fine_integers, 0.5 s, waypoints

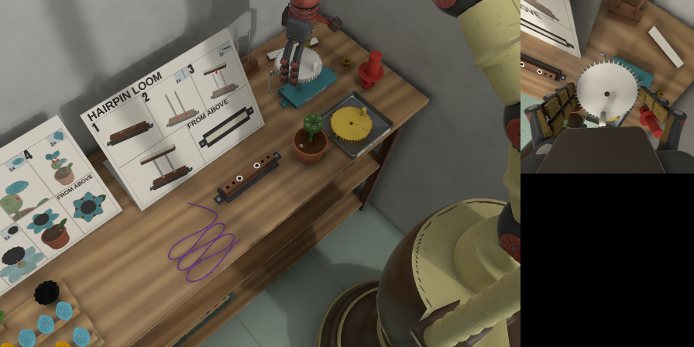R 695 70 184, -2 0 -100, 65 -76 -1, 123. Base. Camera -13 569 1145, 42 -24 -87, -47 -88 1
69508,6997,18423,-29420,-10784,206,12290,0,0,0

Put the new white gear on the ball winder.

73773,-2701,13298,-29243,-11270,72,11497,3,7,0
